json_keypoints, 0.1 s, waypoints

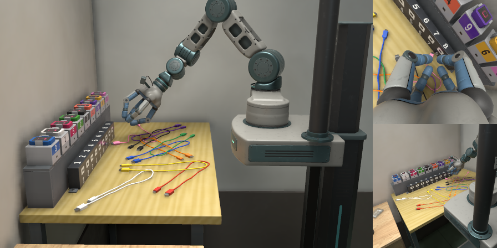R 550 -167 98, 66 32 -68, 29 -94 -17, 23, tips 0 -21 157, 19 0 156, 0 21 156, -20 0 157. Base. Camera 267 1257 479, 5 -96 -27, -100 -5 0
{"arm": {"points": [470.7, -205.9, 179.8, 543.8, -147.1, 102.0, 555.9, -187.3, 94.7], "thumb": [0.0, -20.6, 156.8], "index": [19.4, 0.0, 156.4], "middle": [0.0, 21.1, 156.2], "ring": [-20.0, 0.0, 156.6]}, "base": [0.0, 0.0, 0.000]}

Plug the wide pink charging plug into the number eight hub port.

{"arm": {"points": [483.1, -202.6, 192.7, 541.0, -147.0, 100.9, 558.9, -186.5, 98.5], "thumb": [0.0, -21.1, 157.9], "index": [21.7, 0.0, 157.6], "middle": [0.0, 21.8, 157.4], "ring": [-21.0, 0.0, 157.5]}, "base": [-0.1, 0.0, -0.001]}
